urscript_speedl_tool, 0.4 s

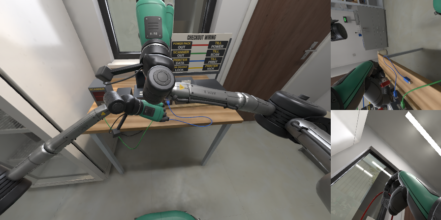R -45 27 386, -7 10 99, -2 -99 10, 0, tips 18 38 107, 20 51 109, 7 45 64, -10 43 56, -22 42 51. L -28 363 365, 15 65 75, -94 -14 31, 17, tips 17 -24 106, 17 -70 107, 6 -43 74, -10 -40 66, -22 -39 60. Base. Head -6 34. Camera 1283, 1 68 73, 100 -1 0

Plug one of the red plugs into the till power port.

speedl(in_tool([0.000, 0.000, 0.000, 0.00, 0.00, 0.00]), a=5) # right
rq_move(255) # right
set_thumb([0.000, 0.000, 0.000]) # right
set_index([0.000, 0.000, 0.000]) # right
set_middle([0.000, 0.000, 0.000]) # right
set_ring([0.000, 0.000, 0.000]) # right
set_little([0.000, 0.000, 0.000]) # right
speedl(in_tool([0.000, 0.000, 0.000, 0.00, 0.00, 0.00]), a=5) # left
rq_move(209) # left
set_thumb([0.000, 0.000, 0.000]) # left
set_index([0.000, 0.000, 0.000]) # left
set_middle([0.000, 0.000, 0.000]) # left
set_ring([0.000, 0.000, 0.000]) # left
set_little([0.000, 0.000, 0.000]) # left
set_base([0.000, 0.000, 0.000])
set_head([0.00, 0.00])
